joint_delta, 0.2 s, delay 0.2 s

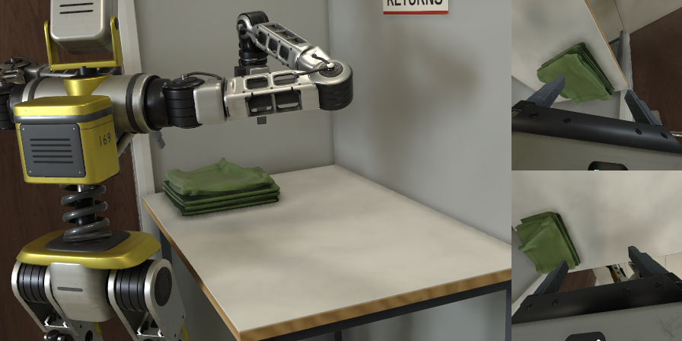R joints 96 78 -63 131 -69 106 -66, 306 -282 1122, 11 8 -99, -84 -53 -14, 110. L joints 99 36 -92 136 -107 81 -84, 352 57 1028, 39 -17 -91, 13 98 -13, 110. Torso joints 436. Base. Camera -1214 -782 1389, 92 31 -25, 30 -95 -7

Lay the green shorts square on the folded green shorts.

L493552476537462464349500
